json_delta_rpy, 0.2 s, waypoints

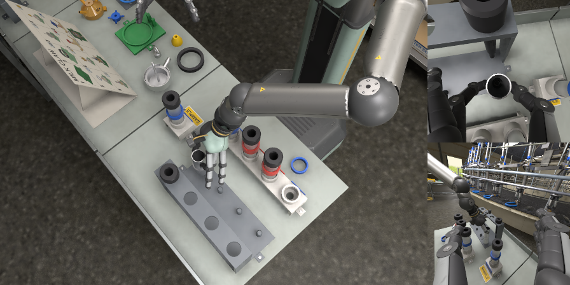R 500 -151 398, 62 78 -7, 77 -60 21, 126, tips 0 -75 145, 23 74 147, 0 74 147, -23 74 147. L 649 124 136, 48 -13 -87, -25 -97 1, 33, tips 0 26 144, 23 -97 133, 0 -25 146, -23 -97 133. Base. Camera 833 502 1256, -20 -32 -93, -76 65 -6

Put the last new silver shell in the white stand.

{"right": {"position": {"x": -0.7, "y": -0.1, "z": 0.4}, "rotation": {"roll": 0.0, "pitch": -0.1, "yaw": 0.0}}, "left": {"position": {"x": -0.4, "y": 0.4, "z": 27.2}, "grip": 0.14, "thumb": {"thumb_x": 0.0, "thumb_y": -24.1, "thumb_z": -9.3}, "index": {"index_x": 0.0, "index_y": 6.5, "index_z": 5.0}, "middle": {"middle_x": 0.0, "middle_y": 35.9, "middle_z": -16.8}, "ring": {"ring_x": 0.0, "ring_y": 6.5, "ring_z": 5.0}}}
